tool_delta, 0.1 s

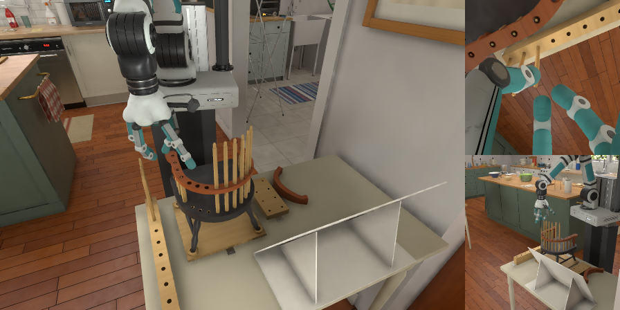R -179 338 499, 1 100 0, -84 1 -54, 19, tips 0 -17 146, 113 -37 129, 10 14 146, -11 14 147, -113 -37 129. Base. Camera 662, 0 58 82, 100 0 0

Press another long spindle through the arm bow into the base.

R475523534499500515499t500500499i499500501m499499500r500500499l500500500
